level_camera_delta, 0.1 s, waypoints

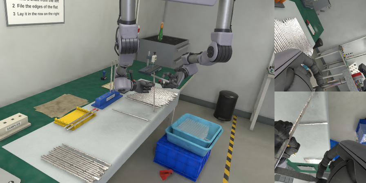R 183 403 1209, -89 -23 -40, -4 90 -43, 0, tips 15 34 109, 21 52 110, 5 45 62, -12 43 55, -28 40 51. L 165 465 1285, 99 -8 -9, -11 -36 -93, 0, tips 14 -37 107, 21 -53 109, 5 -45 63, -12 -43 55, -28 -40 51. Base. Camera 646, 4 38 93, 99 -11 0

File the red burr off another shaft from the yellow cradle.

R478476522514499481501t505518490i499486489m500500500r500500501l500500501 L500503497500500500500t504485493i499513491m500501501r500500500l500500500 B500500500
